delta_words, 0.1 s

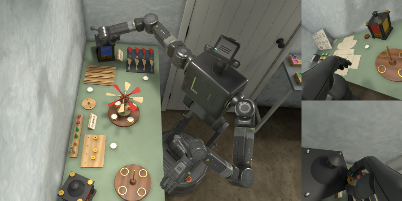R -136 1343 1436, 5 99 10, 44 -11 89, 16, tips 14 31 124, 24 62 125, 6 64 125, -10 43 56, -22 42 51. L 222 1235 433, 0 100 0, 74 0 67, 96, tips 15 12 123, 21 -106 124, 4 -106 125, -13 -107 122, -28 -104 102. Base. Camera 1521, 8 81 57, 99 -10 0

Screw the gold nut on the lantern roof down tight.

R left 1 down 1 cw 21 close 1t500498500i500500500m500500500r500500500l500500500 L right 0 B500500500
